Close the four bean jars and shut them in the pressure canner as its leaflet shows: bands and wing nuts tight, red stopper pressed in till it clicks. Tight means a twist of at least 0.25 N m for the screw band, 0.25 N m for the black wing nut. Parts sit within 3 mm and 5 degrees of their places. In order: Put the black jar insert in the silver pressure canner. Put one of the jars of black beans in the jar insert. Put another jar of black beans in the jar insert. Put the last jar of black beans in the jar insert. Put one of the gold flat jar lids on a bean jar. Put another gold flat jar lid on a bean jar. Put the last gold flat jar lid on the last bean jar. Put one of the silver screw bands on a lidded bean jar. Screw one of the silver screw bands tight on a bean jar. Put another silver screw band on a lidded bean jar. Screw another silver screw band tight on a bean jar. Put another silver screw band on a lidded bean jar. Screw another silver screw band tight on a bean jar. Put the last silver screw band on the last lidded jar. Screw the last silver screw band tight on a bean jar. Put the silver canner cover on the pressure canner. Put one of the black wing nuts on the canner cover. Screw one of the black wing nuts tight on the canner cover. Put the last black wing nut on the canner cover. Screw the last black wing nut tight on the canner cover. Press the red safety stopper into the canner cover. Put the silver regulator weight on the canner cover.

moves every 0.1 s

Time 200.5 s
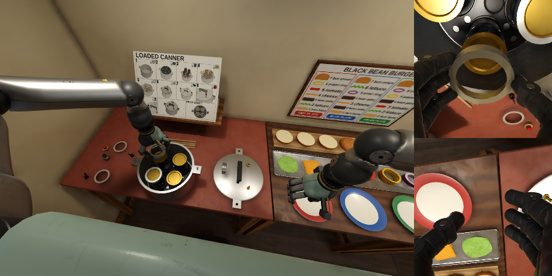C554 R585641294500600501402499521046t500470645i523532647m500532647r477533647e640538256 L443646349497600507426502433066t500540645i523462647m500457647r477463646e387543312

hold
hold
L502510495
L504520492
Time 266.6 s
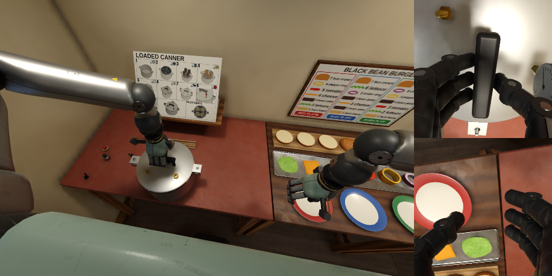C554 R585641294500600501402500521046t500470645i523532647m500532647r477533647e640537257 L455641333498600500514500599016t500518645i523484647m500484647r477484646e395531316

L500501498
L500501499
L500500499e502507501
L500495499e501500500
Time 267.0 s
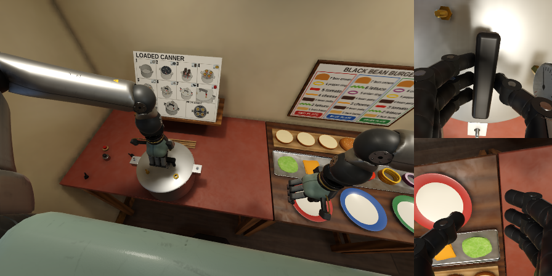C554 R585641294500600501402499521046t500470645i523532647m500532647r477533647e640536257 L455641334498600500514500599016t500518645i523484647m500484647r477484646e395533317

Le502497501
hold
hold
hold
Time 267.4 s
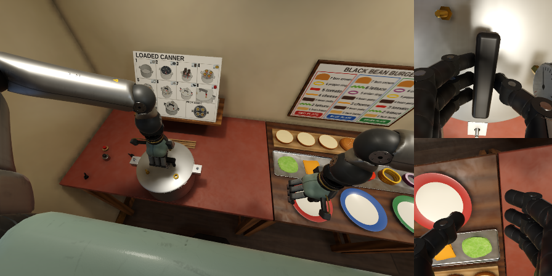C554 R585641294500600500402500521046t500470645i523532647m500532647r477533647e640536257 L455641333498600500514500599016t500518645i523484647m500484647r477484646e395532317

hold
L500500499t500482492i500509497m500510496r500509497
Lt500494498i500503499m500503499r500503499
L500500499t500501500i500499500m500499500r500499500
hold
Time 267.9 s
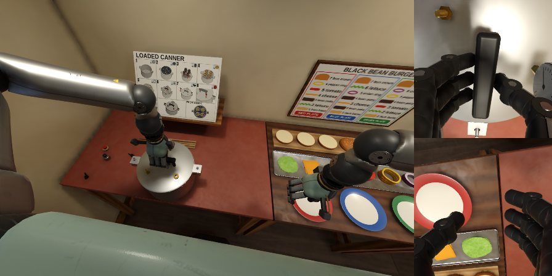C554 R585641294500600501402499521046t500470645i523532647m500532647r477533647e640537257 L455642334498600501514500599019t500520645i523483647m500483647r477483646e395533317

Lt500501500i500499500m500499500r500499500
Li500499500r500499500
Lt500503500i500497500m500497500r500497500
Lt500506500i500493500m500493500r500494500
Li500494499
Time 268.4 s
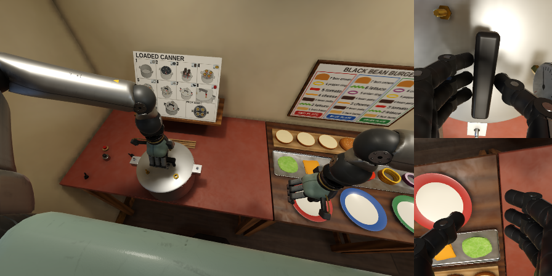C554 R585641294500600501402499521046t500470645i523532647m500532647r477533647e640537257 L455642334498600501514500599025t500522645i523480647m500480647r477480646e395533317

L499494498t500501499i500499499m500499499r500499500
L498480499500498500500t500501499i500500499m500500499r500499500
L494470501500491500500m500501500
L485476504500478500500e486489488
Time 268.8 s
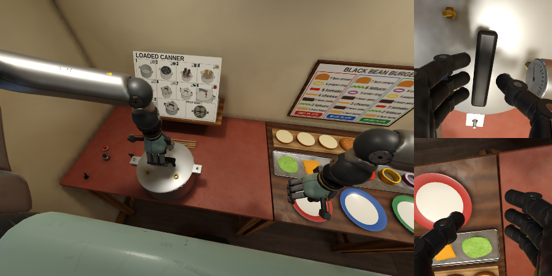C554 R585641294500600501402499521046t500470645i523532647m500532647r477533647e640537257 L455636334498600501511500599029t500524645i523478646m500477646r477477646e393529315

L477487508500468500500e484496487
L474496509500464500500e482504487
L474501508500462500500e482506487
L475502505500463500500e483507487
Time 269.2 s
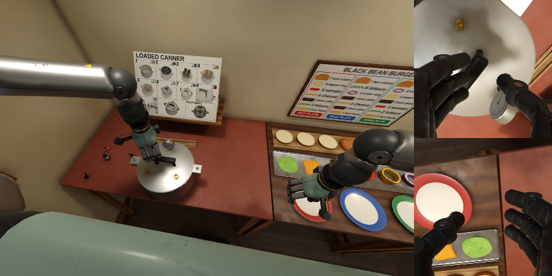C554 R585642294500600501402499521046t500470645i523532647m500532647r477533647e640537257 L445632337498600500463500593030t500525644i523477646m500477647r477477646e385530309

L476502504500463500500e484508487
L476503502501463500500e486507487
L477504500501463500500r500501500e487507487
L477505498501463500500e488509487
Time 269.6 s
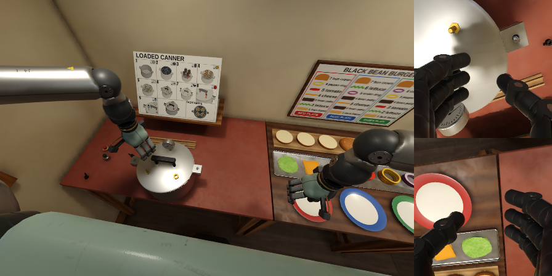C554 R585642294500600501402499521046t500470645i523532647m500532647r477533647e640537257 L434633339499600499418500558030t500525644i523477646m500477647r477477646e377533302

L477507497500464500500e487509486
L477508496500463500500e488509486
L478508494501463501500e487509485
L479509492501463501500e487509484
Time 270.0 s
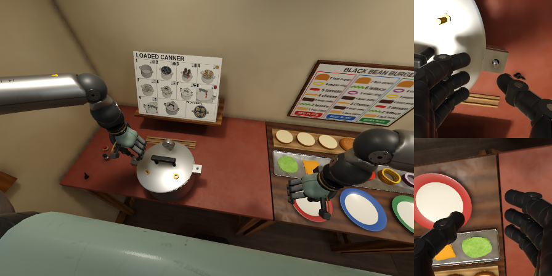C554 R585642294500600501402499521046t500470645i523532647m500532647r477533647e640537257 L423637338500600499400500498030t500525644i523477646m500477647r477477646e371537295

L480509491500465500500e488508484
L484508491500472500500e491506487
L489506493501481501500
L495502497500490501500
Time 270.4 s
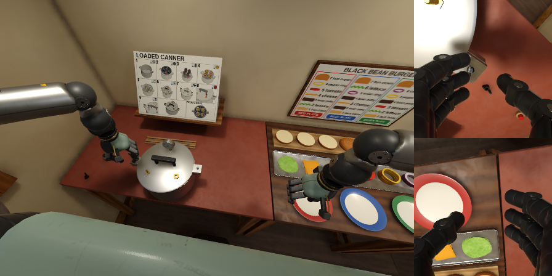C554 R585641294500600501402500521046t500470645i523532647m500532647r477533647e640537257 L416641335500600500410500456030t500525644i523477646m500477647r477477646e367540289

L499499499500497500500
L501499499
hold
hold
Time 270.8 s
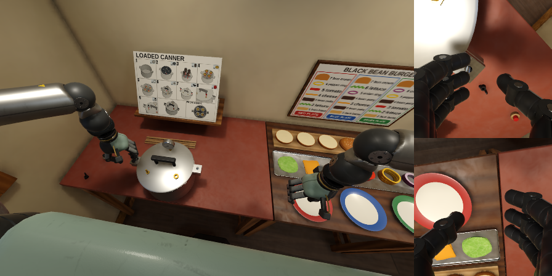C554 R585641294500600501402500521046t500470645i523532647m500532647r477533647e640537257 L415641335500600500412500453030t500525644i523477646m500477647r477477646e367540288

hold
B500506500
B500519501
B500531501
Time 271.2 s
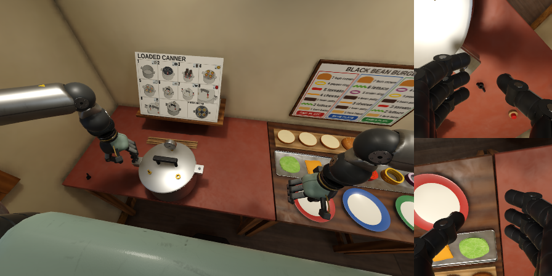C553 R584642294499600501402499521046t500470645i523532647m500532647r477533647e639537257 L414640335499600500411499454030t500525644i523477646m500477647r477477646e366540288

B500535501
B500528501
B500514501
hold
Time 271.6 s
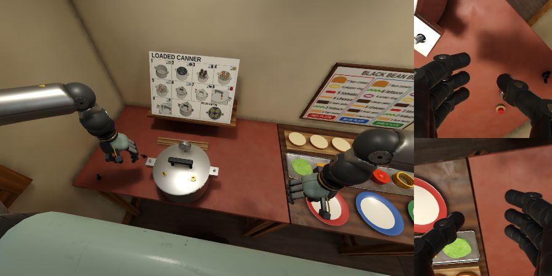C554 R587640294501600500402501521046t500470645i523532647m500532647r477533647e644536256 L417642334501600500411501454030t500525644i523477646m500477647r477477646e371540287

hold
hold
hold
hold
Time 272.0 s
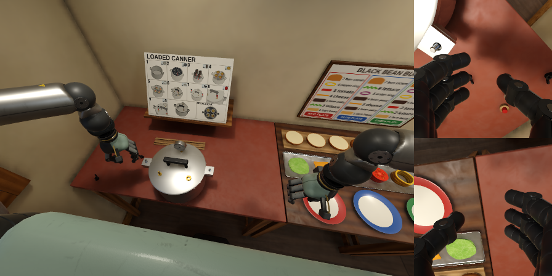C554 R585642294499600501402499521046t500470645i523532647m500532647r477533647e638537257 L415640335499600500411499454030t500525644i523477646m500477647r477477646e365540289

hold
hold
hold
hold
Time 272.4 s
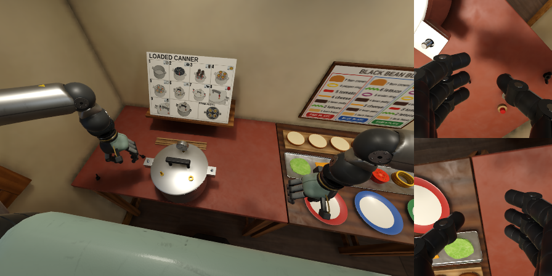C554 R585641294500600501402500521046t500470645i523532647m500532647r477533647e640537257 L416641335500600500411500454030t500525644i523477646m500477647r477477646e367540288

L489506498
L474516498
L462523497500500499500
L456526497501500499500
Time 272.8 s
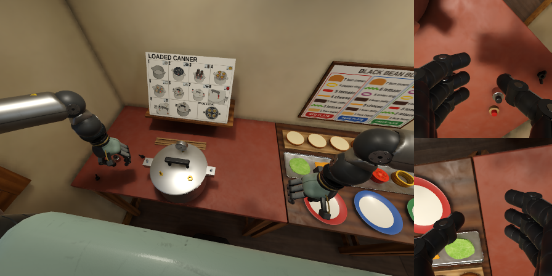C554 R585641294500600501402499521046t500470645i523532647m500532647r477533647e640537257 L403649334500600500411500454030t500525644i523477646m500477647r477477646e364544283

R499499499e499500503 L454527497e490515478
L455527496
L456527496501500499500
L457526498
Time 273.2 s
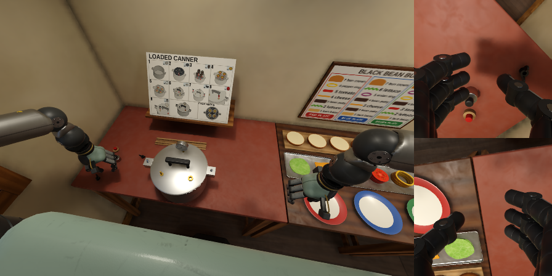C554 R585642294500600501402500521046t500470645i523532647m500532647r477533647e640537257 L383661333502600500411502454030t500525644i523477646m500477647r477477646e361549275

L456526497
L457525497
L465520497
L475514497501500500500
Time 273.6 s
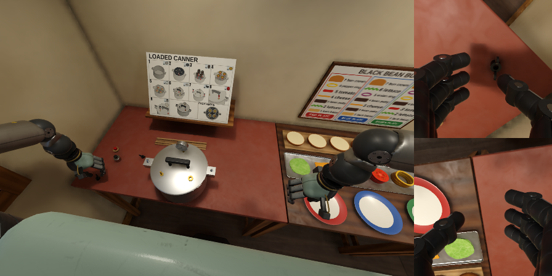C554 R585641294500600501402500521046t500470645i523532647m500532647r477533647e640537257 L366672332502600501411502454030t500525644i523477646m500477647r477477646e361551274

L488506498
L497501499
hold
hold
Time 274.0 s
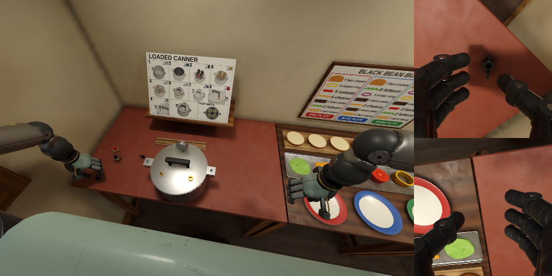C554 R585642294500600501402500521046t500470645i523532647m500532647r477533647e640537257 L364673332502600501411502454030t500525644i523477646m500477647r477477646e361551275

hold
hold
L498508498t500498500i500502500m500502499r500502500
L495518497i500501500r500501500
L497521498t500493498i500503499m500505498r500504499
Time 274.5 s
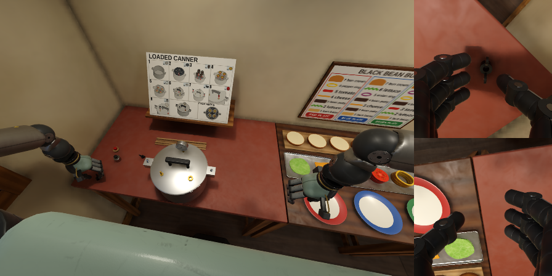C554 R585642294500600501402500521046t500470645i523532647m500532647r477533647e640537258 L363677332502600501411502454028t500524644i523478646m500478646r477478646e362553277

L499518499t500499500i500501500m500501500r500501500
L500510499t500498500r500502500e503507506
L501502498t500494499i500503500m500502500r500504500e500506500
Lt500501501i500499501m500499501r500499501e500501501
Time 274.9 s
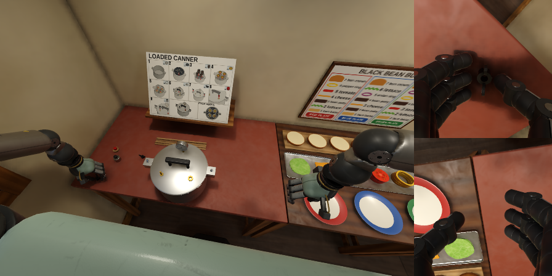C554 R585641294500600501402500521046t500470645i523532647m500532647r477533647e640537257 L363682332502600501411502454023t500521644i523480646m500480646r477481646e363555279

Lt500497500i500501500m500502500r500502500
Lt500503501i500499500m500499500r500498500
Lt500500501i500501500m500501500r500502500
L500500499t500497501i500504500m500504500r500505500
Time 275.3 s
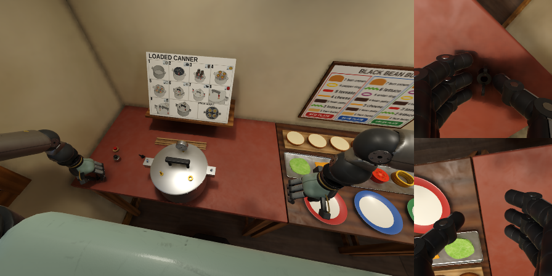C554 R585641294500600501402500521046t500470645i523532647m500532647r477533647e640537257 L363682332502600501411502454022t500520644i523480646m500481646r477481646e363555279

L500501499r500505500
Lt500495500i500504500m500504500r500505500
Lt500495500i500504500m500504500r500505500
Lt500495500i500504500m500504500r500505500
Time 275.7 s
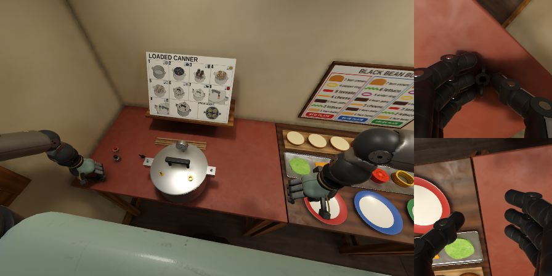C554 R585641294500600501402500521046t500470645i523532647m500532647r477533647e640537257 L362683332502600501411502454016t500517645i523484646m500484646r477486647e363555279

Lt500500499i500504500m500499500r500505500
Lt500501500i500504501r500505500
Li500504501r500505500
Li500505500r500505500
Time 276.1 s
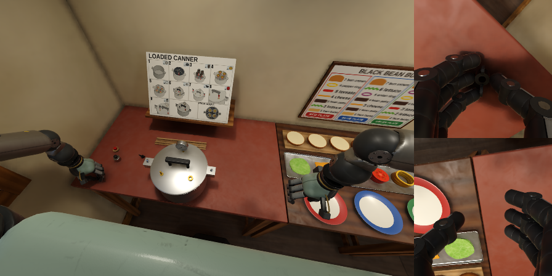C554 R585641294500600501402500521046t500470645i523532647m500532647r477533647e640537257 L362683332502600501411502454016t500517645i523489647m500483647r477492647e363555279

Li500506500
Lt500499500i500501500r500501500
Lt500494498i500502499m500503499r500502499
Lt500489496i500503498m500505499r500504498
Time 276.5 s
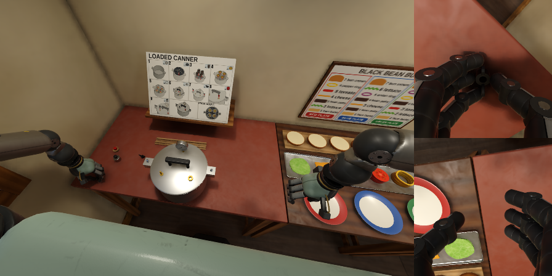C554 R585641294500600501402500521046t500470645i523532647m500532647r477533647e640537257 L362683332502600501411502454016t500517645i523491647m500483646r477494647e363555279

Lt500487495i500506497m500506498r500505497
L502496499500499500500r500505497
L509483500500498500500i500507497m500507498r500506498
L519469502500496500500r500505498
